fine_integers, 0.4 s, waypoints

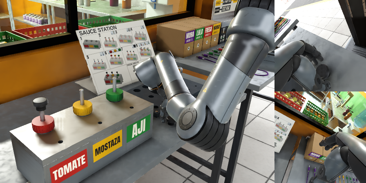R 432 -396 466, -1 0 -100, 90 -43 -1, 96, tips 17 -13 122, 29 106 123, 6 107 125, -18 107 121. L 330 102 19, -1 1 -100, 46 89 0, 52, tips 17 -12 124, 27 -81 124, 6 -81 125, -13 -40 66. Base. Camera -67 908 543, 51 -74 -43, -82 -58 3
43168,-39623,46639,-26490,-16776,59,9600,1686,-1271,12193,2906,10597,12349,560,10702,12461,-1797,10682,12107,32963,10199,1876,-7410,-30453,-58,5210,1664,-1230,12352,2665,-8082,12445,560,-8098,12457,-1308,-3994,6649,0,0,0

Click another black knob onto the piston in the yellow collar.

43165,-39600,46654,-26491,-16776,59,9600,1682,-1267,12195,2905,10594,12351,560,10697,12462,-1797,10676,12109,32955,10208,1893,-7409,-30458,-57,4107,1667,-1851,12354,2654,-7467,12447,560,-7460,12458,-1328,-4029,6622,0,0,0
